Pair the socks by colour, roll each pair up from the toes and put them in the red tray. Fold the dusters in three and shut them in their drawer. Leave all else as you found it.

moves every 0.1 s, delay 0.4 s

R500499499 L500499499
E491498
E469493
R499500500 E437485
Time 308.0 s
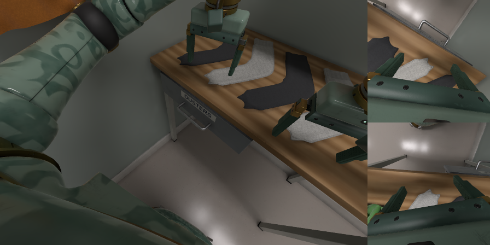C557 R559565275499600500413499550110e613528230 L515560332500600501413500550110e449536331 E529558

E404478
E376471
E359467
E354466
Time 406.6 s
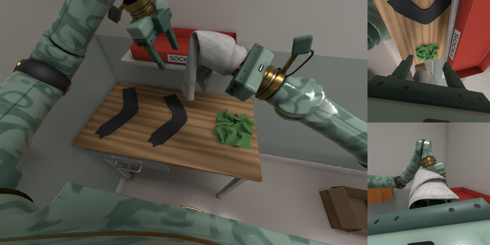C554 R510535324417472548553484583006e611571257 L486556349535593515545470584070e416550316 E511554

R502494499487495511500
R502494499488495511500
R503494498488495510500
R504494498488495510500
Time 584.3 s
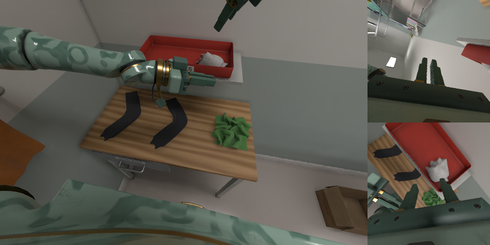C554 R525536361474586544563480575051e583500281 L518563331597522506490516598009e398528311 E511554

R500479500e499481499 L500478500e501479498
R500482500e499483500 L500482499e501482499
R500487500e500487501 L500488499e501487499
hold
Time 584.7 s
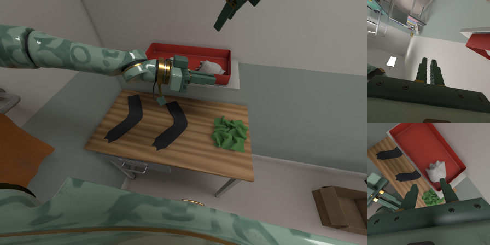C554 R526537362474586544563480575051e583501282 L519563333597522506490516598009e399528312 E511554

hold
hold
hold
hold
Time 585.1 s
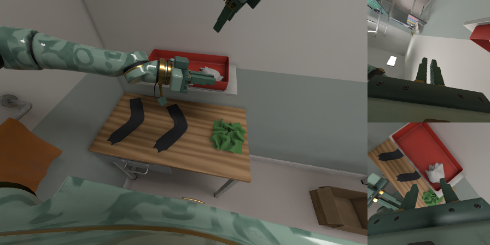C554 R526539364474586544563480575051e583503283 L519565334597522506490516598009e400530312 E511554

hold
B503500500
B508500500
B513500500
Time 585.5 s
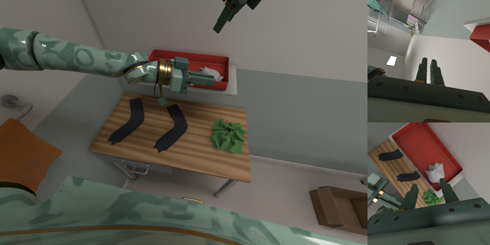C554 R526538364474586544563480575051e583503283 L519565334597522506490516598009e400530312 E511554

B517500500
B521500500
B523500500
B523500500
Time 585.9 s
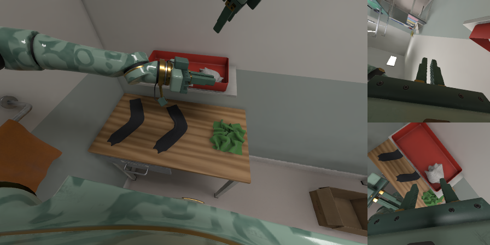C554 R526538364474586545563480575051e583503283 L519565334597522506490516598009e400530313 E511554

B523500500
B521500500
B517500500
B512500501
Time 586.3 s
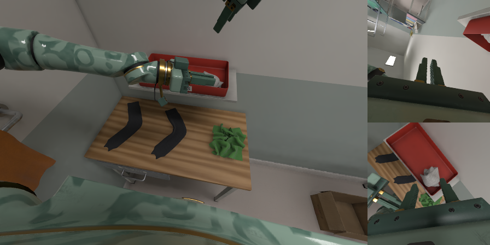C554 R526538364474586544563480575051e583502283 L519565334597522506490516598009e399530312 E511554

B508500501
hold
hold
hold
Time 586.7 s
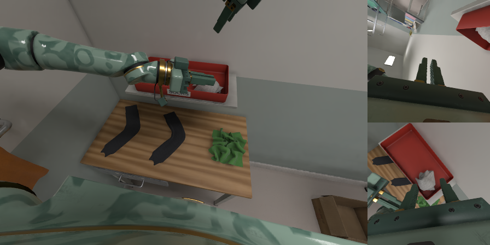C554 R526539363474586544563480575051e583502282 L519565334597522506490516598009e399530312 E511554

hold
L500500500498499500500
L499502500495498500500
L499503500492497501500
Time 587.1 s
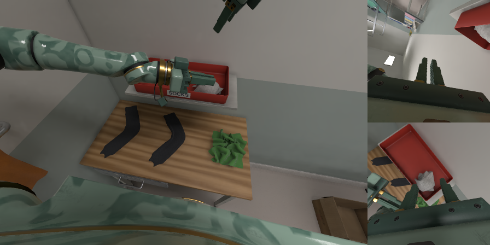C554 R526538364474586544563480575051e583503283 L519565334597522506490516598009e400530312 E511554

L499504501489496501500
L499505501485495501500
L498508501481493502500
L497509501477492502500
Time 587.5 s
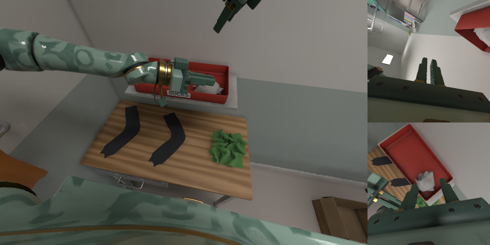C554 R526538364474586544563480575051e583502283 L519566334597523507487522597009e399530312 E511554

L496510502474490502500
L495511502472488502500
L495513501469486502500
L494514501466485502500e498503500
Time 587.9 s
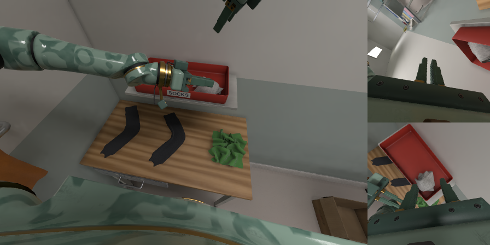C554 R526538364474586544563480575051e583502283 L518569335596528510478547586009e400529312 E511554

L493516501464483502500e499501500
L492516501463481502500e500497501
L491519500460478502500e501497501
L490519500459476502500e501496501
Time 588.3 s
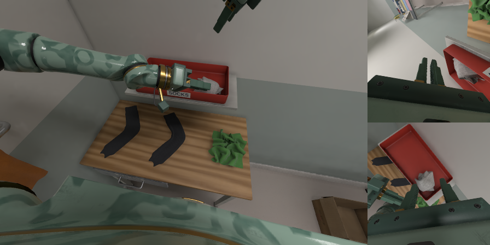C554 R526538364474586544563480575051e583503283 L516575336592536513462578550009e399530312 E511554

L489519498458474502500e500498501
Re500500499 L487520497457472501500e500498500
L486521496457469501500e501498500
Re499499500 L485520496458467502500e500498500
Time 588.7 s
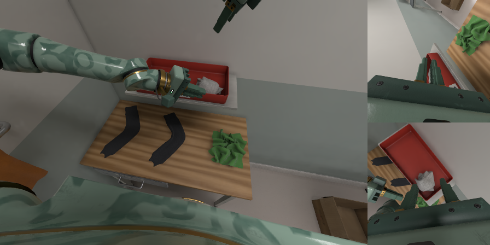C554 R526539364474586544563480575051e583503283 L512583336586548517454588488009e399530312 E511554

L485520495458465502500e500497500
L484521493458464502500e501499500
L483520492460462502500e500499500
L481520491461461503500e501498500
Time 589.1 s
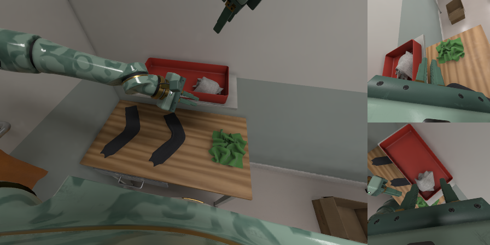C554 R526539364474586544563480575051e583502283 L506591335577561518473558423009e399529312 E511554

Re500498500 L481518490463460503500e500498500
L481517489465459504500e501500500
L480517488467459505500e501501500
L480515487469459505500e501497500
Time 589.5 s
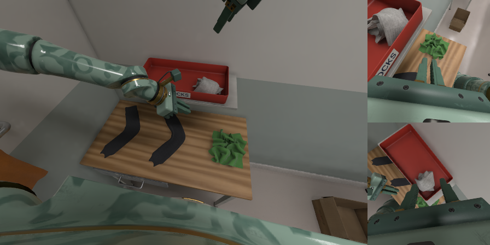C554 R526539364474586544563480575051e583502283 L499600332565574517522502403009e399529312 E511554

L480514487471458506500e500498500
L481512487474459507500e502498501
L481512486476460507500e500500500
L482510487478462507500e500499500
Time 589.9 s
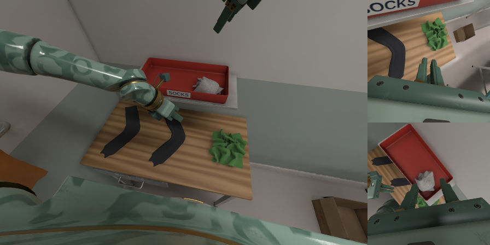C554 R526539364474586544563480575051e583502283 L491607327551585511573464441009e399528312 E511554

L482509487480464507500e501498500
L484506488483465508500e503498501
L485507487485467508500e502498501
L486506488487470508500e502499501
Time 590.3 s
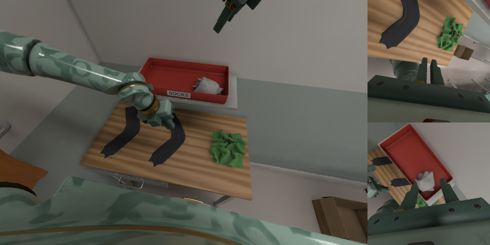C554 R526538363474586544563480575051e583502283 L483612322537593505593463506009e399528312 E511554

L487504489489473507500e501500500
L488503490490476507500
L489502491492479506500
L491502492494482506500e502497501
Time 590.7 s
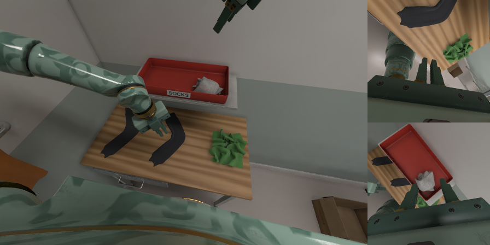C554 R526539364474586544563480575051e583502283 L476616317526597499580479556009e399528312 E511554

Re500502501 L493502493495486505500
L495501496496489504500
L496501497497492503500
L498499498
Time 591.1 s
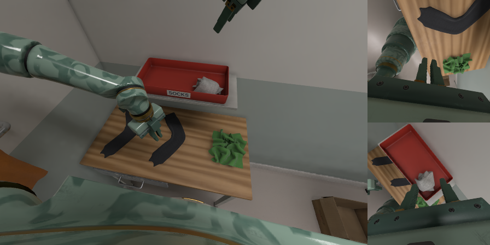C554 R526539364474586544563480575051e583502283 L471617314518598494559494580009e399528311 E511554

hold
L500500499500500500500
hold
hold
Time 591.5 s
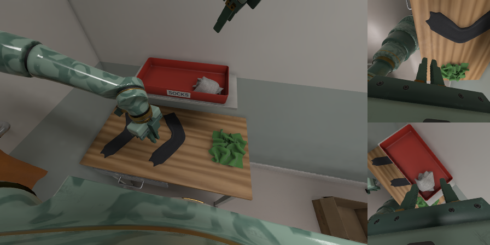C554 R526538364474586544563480575051e583502283 L470617312515599492549500587009e399527311 E511554

R501500498499501501500 L499502500
R502501497498502502500 L498505500500500500505
R502502496497504504500 L497507500
R503502495497505505500 L497508500
R504503494496505505500 L496511501501500501500e498511499
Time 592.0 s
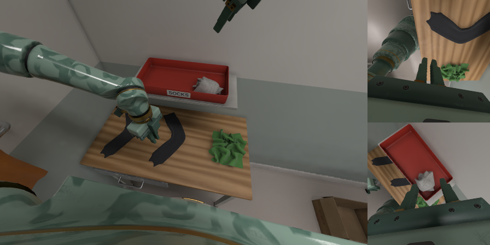C554 R526538363474586544563480575051e583502283 L470617312515599492549500587009e399528311 E511554

R505503493495506506500 L495513501e497513499
R504503492495507507500 L494514502e498511499
R505505491494508508500 L494516502500500501503e498514499
R506504491493509509500 L493517502501500501500
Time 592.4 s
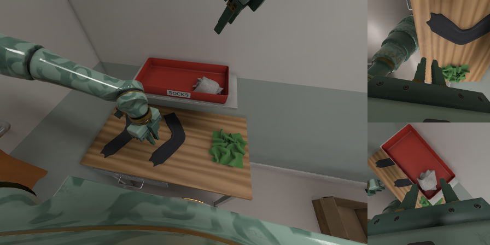C554 R527539362471586542568487572051e586503282 L468620313515599492549500587014e398531311 E511554

R507506490492509509500 L492519502501500501503
R507505489492510510500 L490520502501500501500e496514497
R507505488491511511500 L489522502501500501503e496518496
R507506488491512512500 L488522503501500501500e495517495
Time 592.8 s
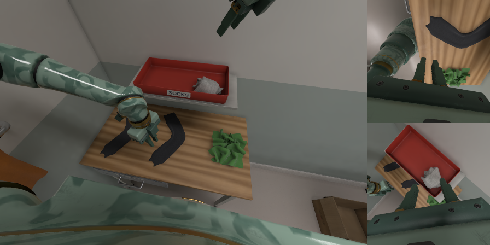C554 R529541359466586539576501565051e591506281 L466627314513599492549500587017e397536311 E511554

R506506489491512512503 L488522504501500501504
R506506489491511512500 L488521503501499501500
R506506489490511512500 L487521503501500501500
R506506489490512512500 L487520504501500502500
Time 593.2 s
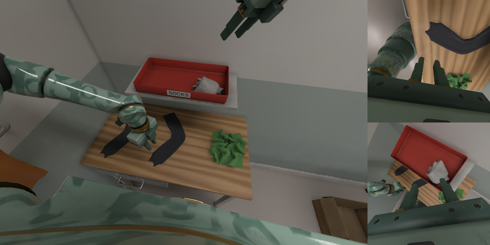C554 R532544354459584534583520551051e597510278 L462636315512599493550500587023e395543310 E511554

R506505489491512512500 L487519504501500502506
R506506490491512512500 L486518503
R505505490491512512500 L485518503501500501503
R504505490491511512500 L485517504501500501500
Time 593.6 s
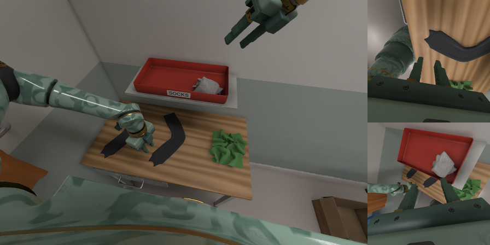C554 R534546350449581531585541532054e604515275 L456645317510599494549500587027e395548308 E511554

R504505491491511512500 L485516504501500501503
R504506491490512512500 L485515504501500501500
R504505491490512512503 L485514504501500501503e495509494
R504505491491511512500 L484513504501500502500e495509494
